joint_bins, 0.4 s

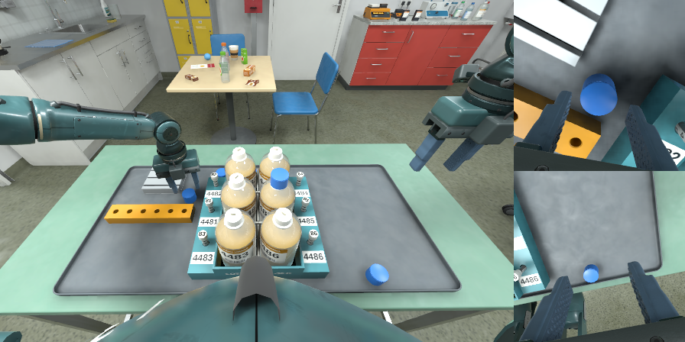R joints 119 72 -103 114 -76 100 -138, 385 -334 275, 0 0 -100, 0 -100 0, 56. L joints 100 35 -124 87 101 -62 61, 510 216 63, 0 0 -100, 26 -96 0, 54. Torso joints 418. Base. Head 0 45. Camera 111 0 529, 71 0 -71, 0 -100 0

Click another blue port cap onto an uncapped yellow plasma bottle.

128 128 128 128 128 128 128 129 112 126 131 120 119 134 128 126 128 128 128 128 128 128
